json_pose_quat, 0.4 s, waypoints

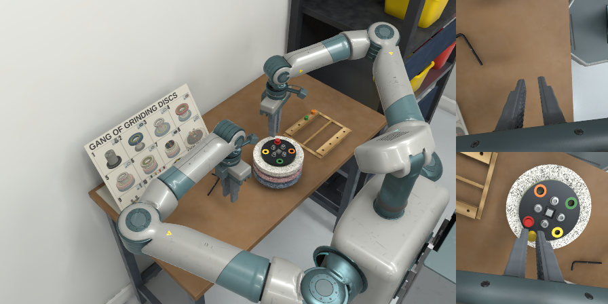R 544 -253 167, 0 -1 -100, -14 99 -1, 14. L 493 39 147, 0 0 -100, -100 7 0, 22. Base. Camera -75 694 1275, 45 -51 -73, -77 -64 -2
{"right": {"position": [0.544, -0.253, 0.167], "rotation": [0.000, 0.072, -0.997, 0.005], "gripper": 0.014}, "left": {"position": [0.493, 0.039, 0.147], "rotation": [0.001, 0.680, -0.733, 0.000], "gripper": 0.022}, "base": [0.000, 0.000, 0.000]}

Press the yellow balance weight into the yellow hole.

{"right": {"position": [0.537, -0.201, 0.160], "rotation": [0.000, 0.095, -0.996, 0.003], "gripper": 0.000}}
